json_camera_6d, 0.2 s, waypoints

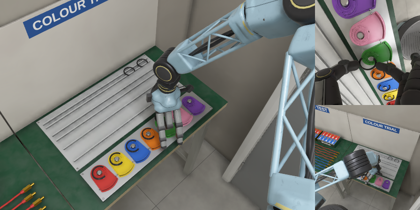R 14 44 1101, -9 58 81, 30 79 -54, 41, tips 0 -33 158, 30 118 162, 0 32 160, -30 119 162. Camera 951, 6 -58 -81
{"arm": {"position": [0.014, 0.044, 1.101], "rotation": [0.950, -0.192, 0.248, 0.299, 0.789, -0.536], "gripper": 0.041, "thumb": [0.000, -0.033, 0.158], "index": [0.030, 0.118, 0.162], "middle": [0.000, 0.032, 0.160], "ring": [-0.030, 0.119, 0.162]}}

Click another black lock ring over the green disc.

{"arm": {"position": [0.019, 0.055, 1.104], "rotation": [0.937, -0.221, 0.272, 0.338, 0.775, -0.534], "gripper": 0.026, "thumb": [0.000, -0.031, 0.157], "index": [0.030, 0.118, 0.162], "middle": [0.000, 0.029, 0.159], "ring": [-0.030, 0.121, 0.161]}}
